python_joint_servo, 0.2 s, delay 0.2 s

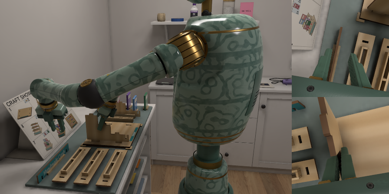R joints 72 -6 -102 66 -147 74 46, 490 99 101, 34 11 -93, 29 -96 -1, 6. L joints 63 37 -62 60 -125 90 -84, 575 279 155, 9 -32 -94, -96 -29 0, 32. Torso joints 441. Base. Camera -237 1067 636, 43 -85 -31, -90 -44 -2
right.servo_j([1.259, -0.097, -1.776, 1.150, -2.559, 1.299, 0.806])
right.gripper.move(0.006)
left.servo_j([1.105, 0.649, -1.075, 1.054, -2.177, 1.573, -1.475])
left.gripper.move(0.032)
torso.move(0.441)
base.move(0.000, 0.000, 0.000)

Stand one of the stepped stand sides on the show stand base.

right.servo_j([1.240, -0.109, -1.784, 1.118, -2.566, 1.283, 0.804])
right.gripper.move(0.000)
